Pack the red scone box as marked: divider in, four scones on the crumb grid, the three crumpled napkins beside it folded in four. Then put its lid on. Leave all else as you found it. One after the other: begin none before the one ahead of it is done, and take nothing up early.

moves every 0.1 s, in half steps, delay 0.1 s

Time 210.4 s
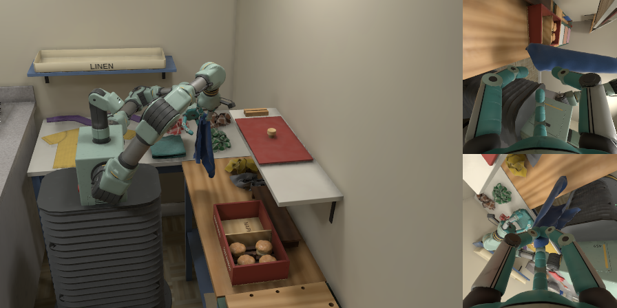C529 R483683663492589545421522443000t500494648i505503648m493506649e448647579 L471722706530547417557421476045t500531647i526485646m474485646e394716784

R498498498495550524500e508506504 L492494494496490498500
R498498496495550524500 L492494494496490500500
R498498496495550524500e510506503 L492494494496490500500
R498498496493550524500 L492494494496490500500
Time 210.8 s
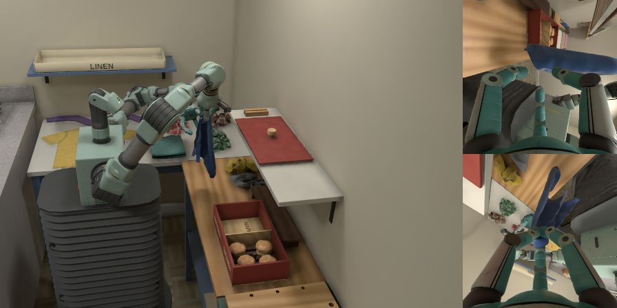C529 R483684663492589544404506472000t500494648i505503648m493506649e448647580 L470721705536545418558420482045t500531647i526485646m474485646e390716785

R498498498493550524500 L492494492496490500500
R498498498495550524500e506502508 L492496492496490500500
R498498498495550524500 L492494494498490500500
R498498496495550524500 L492494494498490498500
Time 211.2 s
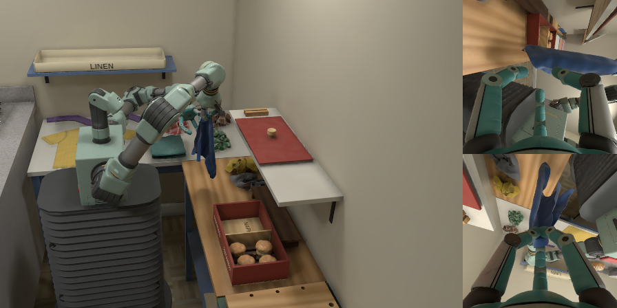C529 R483684663493590544400491502000t500494648i505503648m492506649e448647580 L469720705541543419559420487045t500531647i526485646m474485646e387716785

R498498496493550524500e504502508 L494494492498490498500
R498496496495550524500 L492496492496490500500
R498498498495550524500 L492494494496490500500
R498498498495550524500e504502506 L492494494496490500500
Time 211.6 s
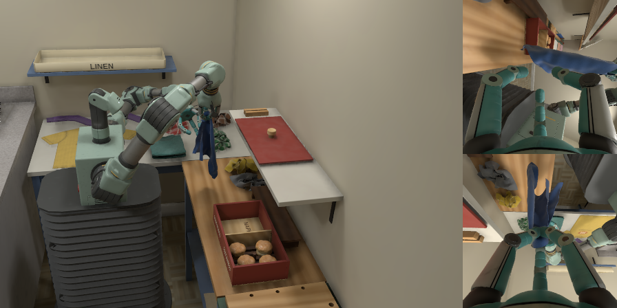C529 R483684663492590543406479528000t500494648i505503648m492506649e448647580 L468720704545541421559420492045t500531647i526485646m474485646e385716785

R498498498493550524500e508506506 L492494494496490498500
R498498496493550522500 L492494494496490500500
R500498496495550522500 L492494494496490500500
R498498496495552522500e504502504 L492494492498490500500
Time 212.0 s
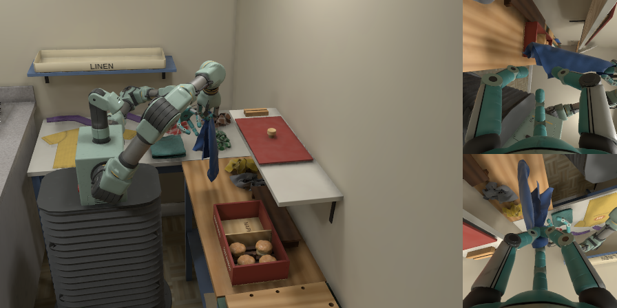C529 R483684663493590542426467558000t500494648i505503648m492505649e448646581 L467719704550539423560420498045t500531647i526485646m474485646e382716786

R498496498495550522500 L492496492498490498500
R498496498495546522500 L494496492498492500500
R500498498495542520500 L494496494496492500500
R498498498497532516500e502502504 L494496496498494500500
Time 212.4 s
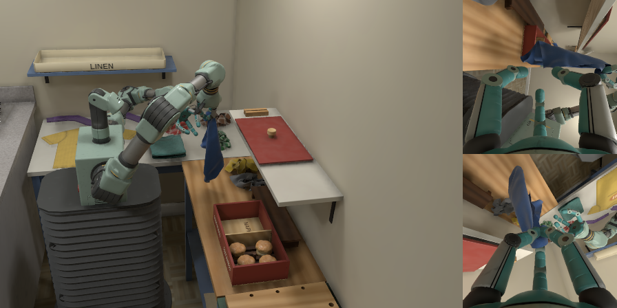C529 R483684663493591542447461575000t500494648i505503648m492505649e448646581 L467719703554538425559420502045t500531647i526485646m474485646e380716786

R496498496499524510500
R498498496500514506500 L498496496500498500500
hold
hold
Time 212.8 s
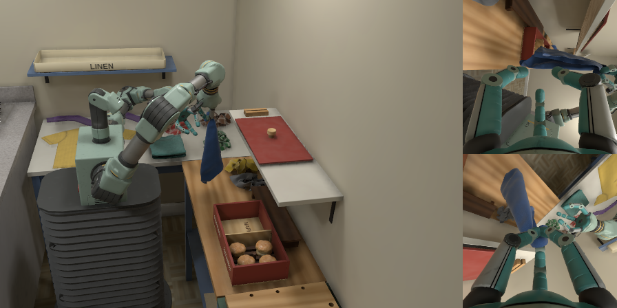C529 R483684663493591542461459582000t500494648i505503648m492505649e448646581 L466719703556537426559420504045t500531647i526485646m474485646e379716786

hold
hold
hold
hold
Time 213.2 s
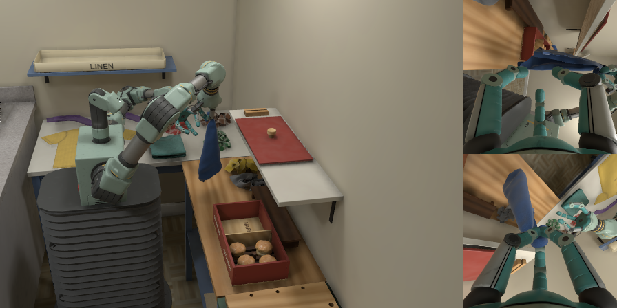C529 R483684663492590542461459582000t500494648i505503648m492505649e448646581 L466719703556537426559420504045t500531647i526485646m474485646e379716786

hold
hold
hold
hold
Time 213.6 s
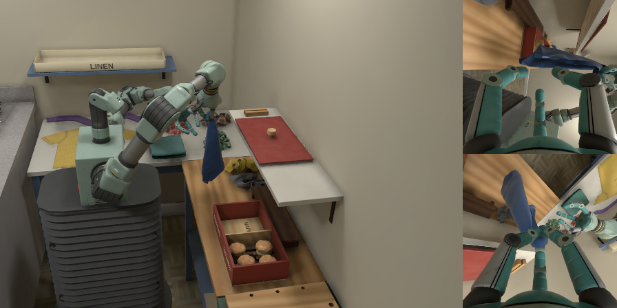C529 R483684663492590542461459582000t500494648i505503648m492505649e448646581 L466719703556537426559420504045t500531647i526485646m474485646e379716786

hold
hold
hold
hold
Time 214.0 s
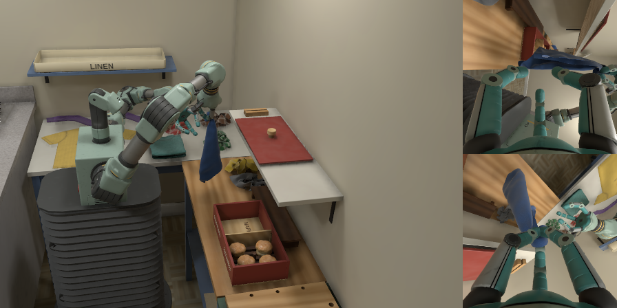C529 R483684663492590542461459582000t500494648i505503648m492505649e448646581 L466719703556537426559420504045t500531647i526485646m474485646e379716786

hold
hold
hold
hold
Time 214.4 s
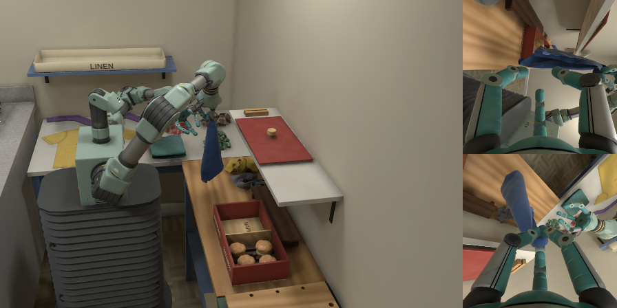C529 R483684663492590542461459582000t500494648i505503648m492505649e448646581 L466719703556537426560420504045t500531647i526485646m474485646e379716786

hold
hold
hold
hold
